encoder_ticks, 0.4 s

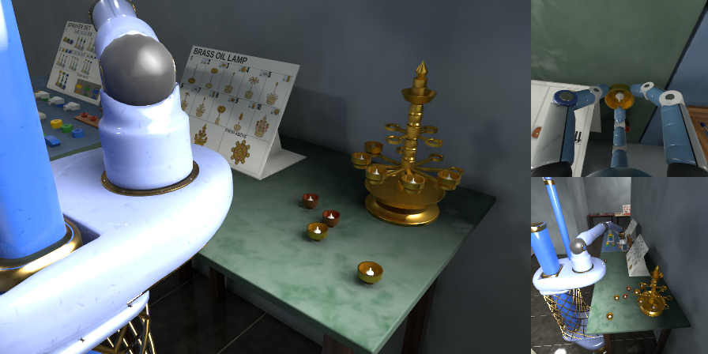R joints -61 76 -14 40 5 63 -5, 457 524 48, 16 -5 -99, 49 87 3, 35, tips 0 -26 146, 22 13 146, -22 13 146. Torso joints 588. Base. Camera -351 -556 500, 71 55 -44, 61 -79 0
1356,2910,1893,2498,2100,2761,1994,35,0,-26,146,22,13,146,-22,13,146,588,0,0,2048

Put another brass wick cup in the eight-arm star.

1311,2704,1857,2791,2118,2682,1958,21,0,-11,140,4,3,138,-4,3,137,589,0,0,2048
